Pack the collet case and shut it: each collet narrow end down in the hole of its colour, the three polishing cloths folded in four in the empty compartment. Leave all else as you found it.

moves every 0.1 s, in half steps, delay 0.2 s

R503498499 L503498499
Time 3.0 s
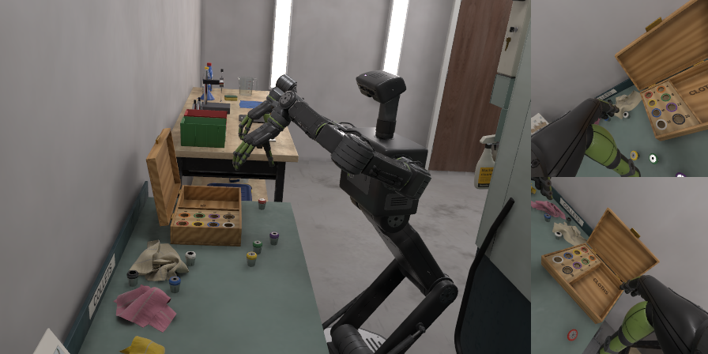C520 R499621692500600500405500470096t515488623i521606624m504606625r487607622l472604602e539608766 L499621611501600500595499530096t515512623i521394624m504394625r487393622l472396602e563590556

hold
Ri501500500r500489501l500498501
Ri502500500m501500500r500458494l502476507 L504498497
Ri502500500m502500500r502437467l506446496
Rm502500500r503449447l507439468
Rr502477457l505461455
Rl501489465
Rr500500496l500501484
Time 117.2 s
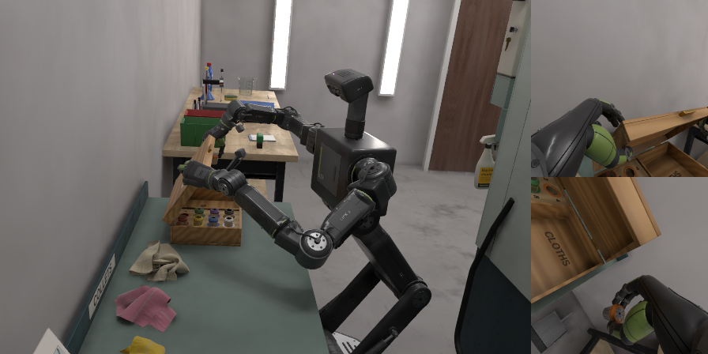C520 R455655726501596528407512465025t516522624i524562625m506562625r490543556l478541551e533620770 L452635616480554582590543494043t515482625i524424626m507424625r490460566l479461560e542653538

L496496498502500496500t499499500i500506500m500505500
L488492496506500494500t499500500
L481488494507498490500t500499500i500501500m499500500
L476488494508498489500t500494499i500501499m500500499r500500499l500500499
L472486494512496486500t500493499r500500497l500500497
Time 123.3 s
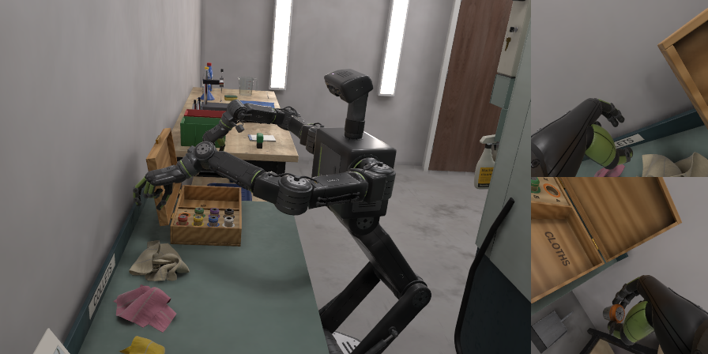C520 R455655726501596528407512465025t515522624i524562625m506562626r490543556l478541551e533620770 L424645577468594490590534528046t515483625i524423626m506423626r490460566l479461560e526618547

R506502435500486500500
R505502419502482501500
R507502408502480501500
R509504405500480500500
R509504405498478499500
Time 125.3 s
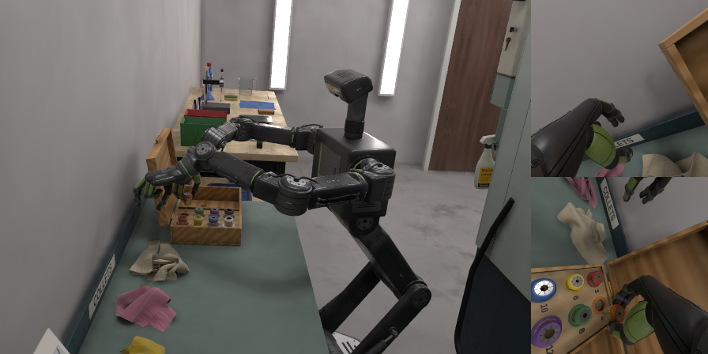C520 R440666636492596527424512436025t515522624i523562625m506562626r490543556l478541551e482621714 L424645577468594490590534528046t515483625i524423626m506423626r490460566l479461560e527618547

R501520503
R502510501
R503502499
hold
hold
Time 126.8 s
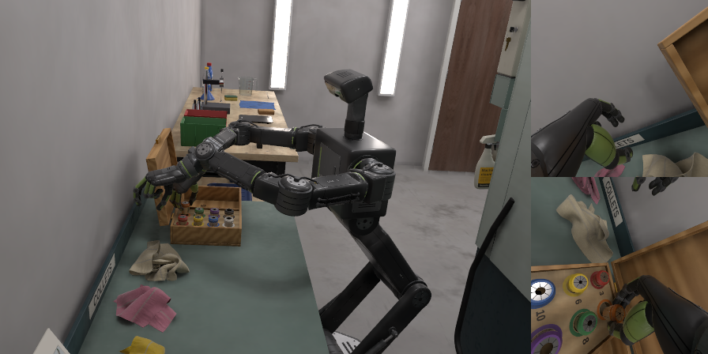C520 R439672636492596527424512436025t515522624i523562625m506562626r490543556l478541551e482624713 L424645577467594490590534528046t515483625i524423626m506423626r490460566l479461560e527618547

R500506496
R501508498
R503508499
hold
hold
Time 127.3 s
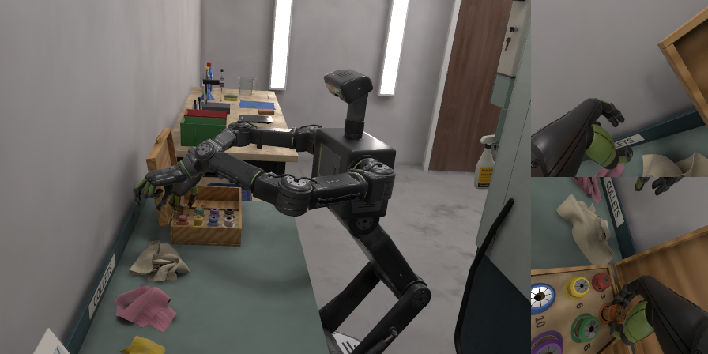C520 R439674635492596527424512436025t514522624i523562625m506562626r490543556l478541551e482625712 L424645577467594490590534528046t515483625i524423626m506423626r490460566l479461560e527618547

hold
R502500501
R502502501
hold
hold
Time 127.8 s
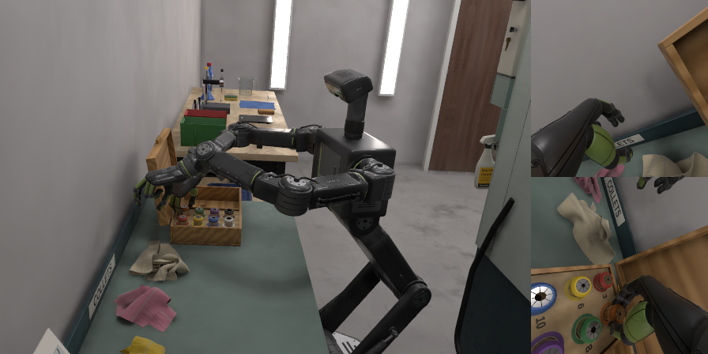C520 R439675635492596527424512436025t514522624i523562625m506562626r490543556l478541551e482625712 L424645577467594490590534528046t515483625i524423626m506423626r490460566l479461560e527618547

hold
R504498502t501508499i499495499m500497499
R505498503t499500500i500499500m500499500
R507498504t500498500i500502500m500502500
R505496503t500496500i500504500m500504500
Rt500495500i500509500m500511499r500499502l500499501
R503494499t501497500i500509499r500496504l501498505
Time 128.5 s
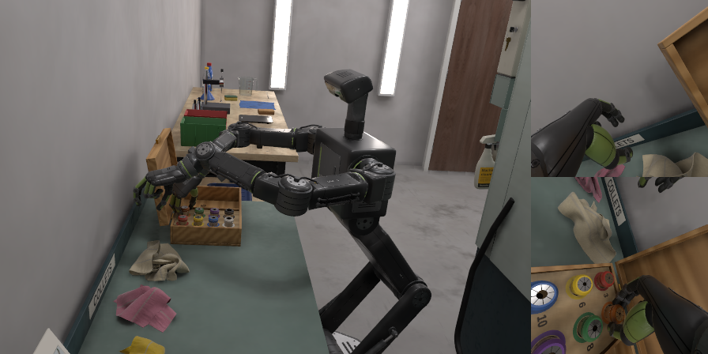C520 R440676635492596527424511436028t514520624i523563625m506563626r490543556l478541551e482625713 L424645577467594490590534528046t515483625i524423626m506423626r490460566l479461560e527618547

R503490499t501502500i500507499r500499505l501499504
R503486499t501504500i500502500m500502500r500499503l501498504
R503482499t500504500r500501504l500499504
R503478499
R503470499r500501503l500501503
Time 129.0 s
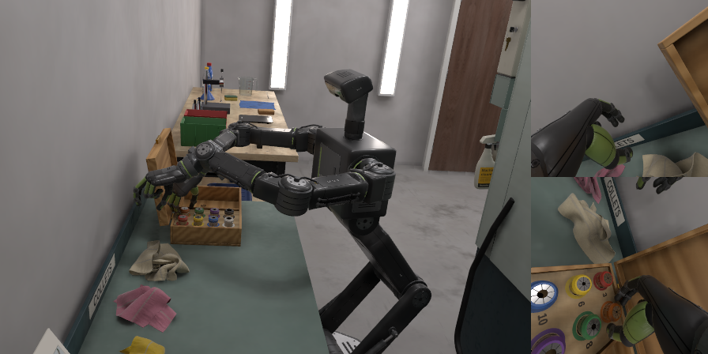C520 R440674635492596527424512436039t515519624i523574625m506574625r490541561l479539556e482624713 L424645577467594490590534528046t515483625i524423626m506423626r490460566l479461560e527618547

R504464500r500500502l501500502
R508458502
R512454504r500499501
R519446508497498501500r500499501
R529440513495498502500
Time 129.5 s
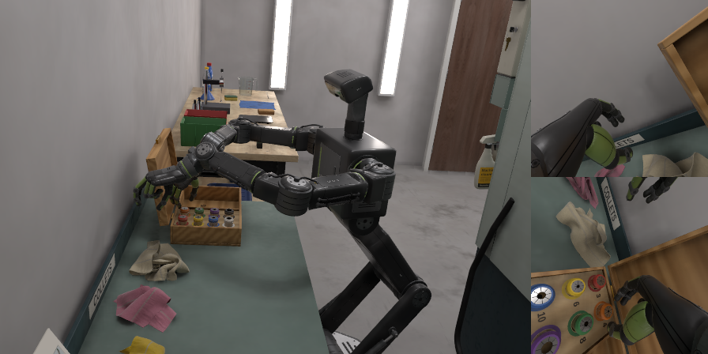C520 R440665635492596527424511436038t515521624i523573625m506574625r490541565l479539560e482620713 L424645577467594490590534528046t515483625i524423626m506423626r490460566l479461560e527618547

R545444527485498503500
R558450536474498506500
R566456542469498506500
R566460542469496506500
R561462538471496507500
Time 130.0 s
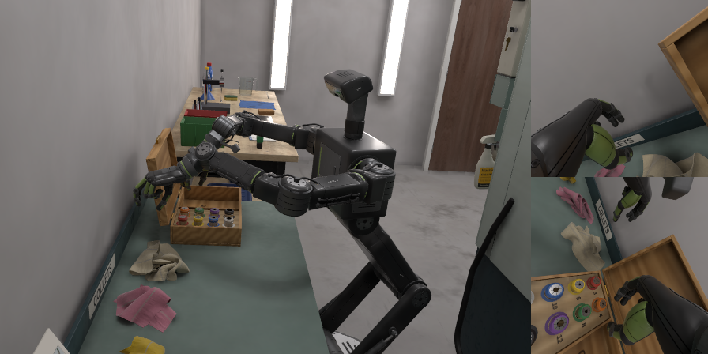C520 R451651641487598512425499434038t515521624i523573625m506574625r490540566l479539560e488617729 L424645577467594490590534528046t515483625i524423626m506423626r490460566l479461560e527618547

R557466533474496506500 L501498498
R548472528478498504500
R538476523483498502500
R528482515488498501500
R520488509493498501500
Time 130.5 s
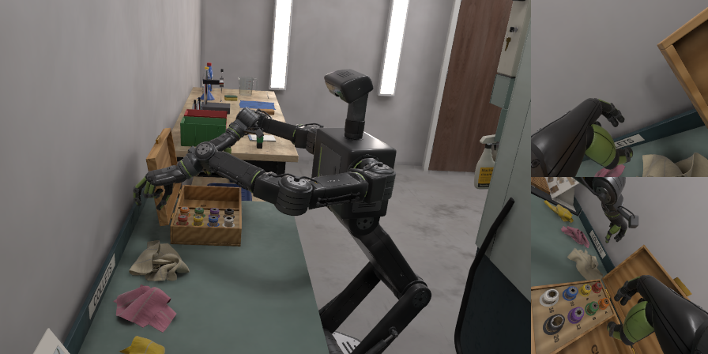C520 R466641650481597487428478435038t515521624i523573625m506574625r490540566l479539560e500619747 L424645577467594490590534528046t515483625i524423626m506423626r490460566l479461560e526618547

hold
hold
R504498497500500500500
hold
R503498499
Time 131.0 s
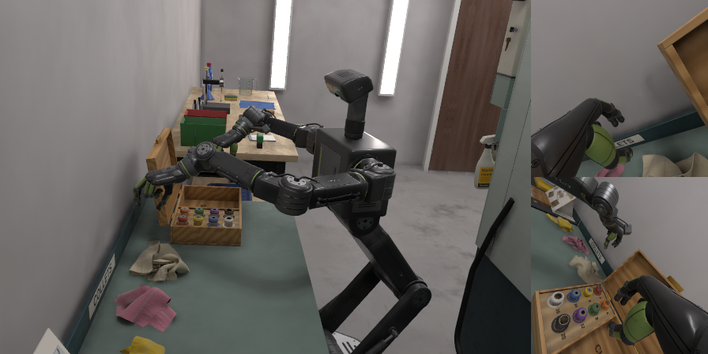C520 R469640651481597483429474435038t515521624i523573625m506574625r490540566l479539560e502619750 L424645577467594490590534528046t515483625i524423626m506423626r490460566l479461560e526618547

B499506497
B499517491
B498530484
B497540479
B497549475
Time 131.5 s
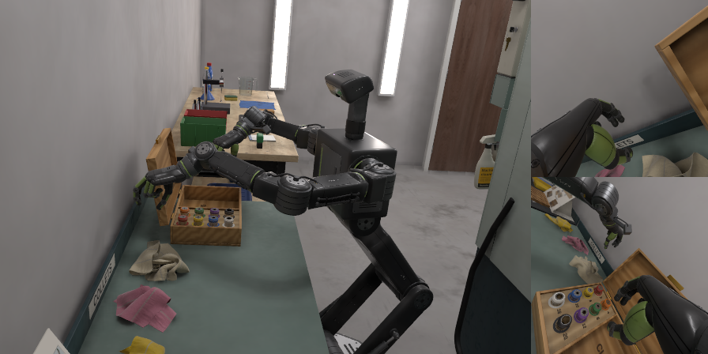C520 R471640650481597483427474437038t515521624i523573625m506574625r490540566l479539560e507619745 L424644576467594490590534526046t515483625i524423626m506423626r490460566l479461560e527618542

B497557471
B496560469
B496562467
B497562468
B497560469
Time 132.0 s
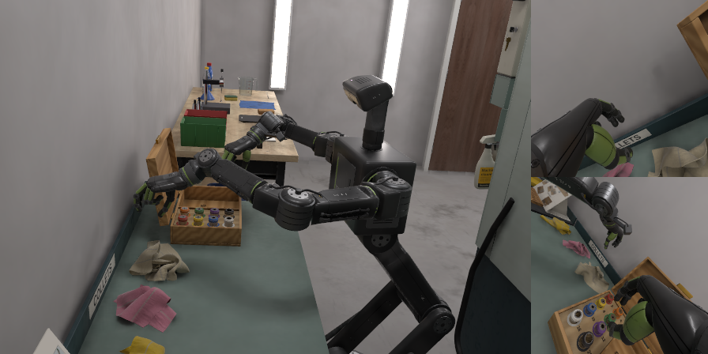C520 R483640632479597486420474445038t515521624i523573625m506574625r490540566l479539560e528619725 L428645564466594494593534516046t515483625i524423626m506423626r490460566l479461560e526618521

B497554472
B497546476
B497537481
B498526486
B499514492
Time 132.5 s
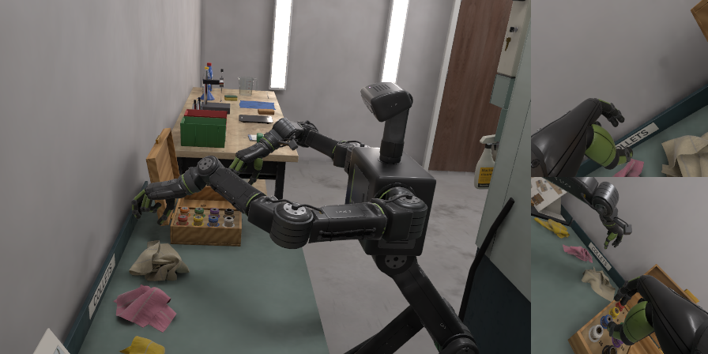C520 R491639615477597488415474453038t515521624i523573625m506574625r490540566l479539560e546619704 L430645553466594498594534507046t515483625i524423626m506423626r490460566l479461560e522618501

hold
hold
hold
hold
hold
